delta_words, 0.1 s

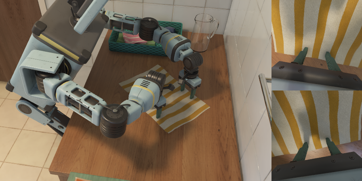R 90 1008 891, 0 100 0, 58 0 -82, 60. L 270 1008 1021, 0 100 0, -58 0 81, 60. Base. Camera 1021, 0 70 72, 100 0 0

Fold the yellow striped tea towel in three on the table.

R left 1 down 6 tipaway 0 close 10 L down 5 away 1 tipaway 0 close 10 B500500500
